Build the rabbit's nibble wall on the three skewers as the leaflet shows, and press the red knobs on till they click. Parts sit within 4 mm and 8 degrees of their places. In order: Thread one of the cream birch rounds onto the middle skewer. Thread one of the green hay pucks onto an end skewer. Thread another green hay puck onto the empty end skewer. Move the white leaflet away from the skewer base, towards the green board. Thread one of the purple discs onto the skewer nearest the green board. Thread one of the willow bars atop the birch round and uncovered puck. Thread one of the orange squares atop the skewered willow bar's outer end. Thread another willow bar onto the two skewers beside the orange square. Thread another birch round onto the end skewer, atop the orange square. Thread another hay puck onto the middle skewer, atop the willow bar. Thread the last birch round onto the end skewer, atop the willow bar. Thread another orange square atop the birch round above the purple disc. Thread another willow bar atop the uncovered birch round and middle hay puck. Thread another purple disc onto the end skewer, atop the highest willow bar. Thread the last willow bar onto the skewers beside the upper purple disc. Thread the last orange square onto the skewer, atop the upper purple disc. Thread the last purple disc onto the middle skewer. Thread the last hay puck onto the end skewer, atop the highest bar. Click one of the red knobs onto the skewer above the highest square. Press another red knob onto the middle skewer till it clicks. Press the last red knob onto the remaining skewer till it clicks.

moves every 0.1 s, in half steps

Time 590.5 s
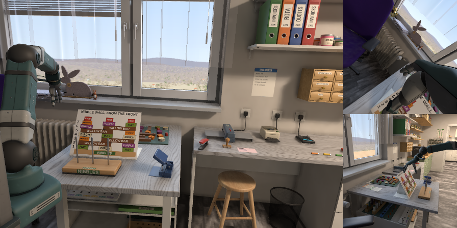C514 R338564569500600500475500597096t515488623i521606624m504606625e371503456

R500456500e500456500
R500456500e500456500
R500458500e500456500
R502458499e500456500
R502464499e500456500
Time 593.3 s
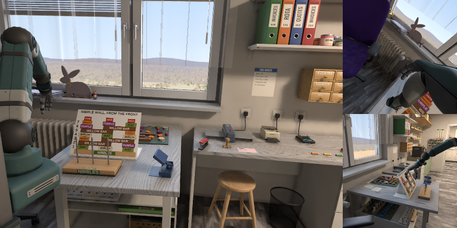C514 R324577562485599499485499599063t515508624i524585625m507587625e366488459

R459588450500510517500t500502500i500499500
R462586444498510516500t500506500i500496500m500496500
R465584437497510517500t500499500i500501500m500499500
R471578435497510517500i500501500
R477564441497508514500
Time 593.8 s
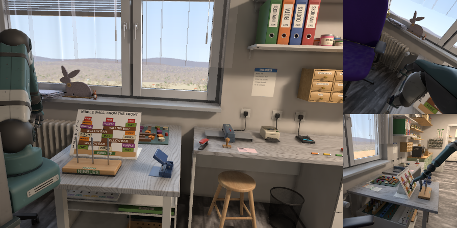C514 R314599547471596499494499600057t515511624i524583625m507584625e361490460

R484550451498506511500
R489528469
hold
hold
hold
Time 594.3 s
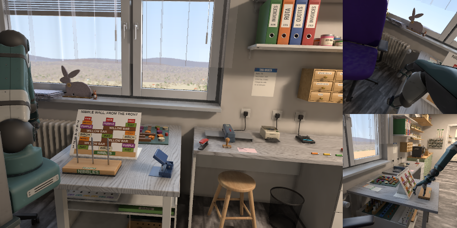C514 R312606540466594499497500600058t515510624i524584625m507584625e360491460

R500500500
hold
B501500496
B501500488
B502500478
B504500469
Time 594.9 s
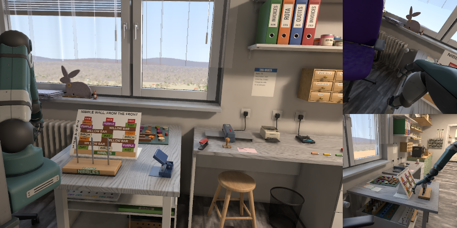C514 R318606543466594501501500600058t515510624i524584625m507584625e361491461

B505500460
R501500502 B506500452
R503500501 B506500445
R503498501500502500500 B507500438
B508499432
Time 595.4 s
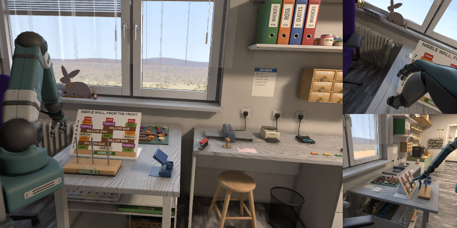C514 R347606555467594507520500598058t515510624i524584625m507584625e373491466

B509499427
R502500499500500500500 B510499422
R502500499 B510499419
B510499416
B510499415
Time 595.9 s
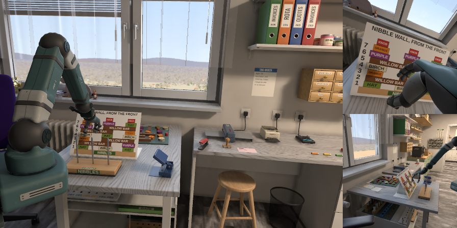C514 R394606561470594516547500588058t515510624i524584625m507584625e393491468

B511499413
B511499414
B510499416
B509499419
B509499421
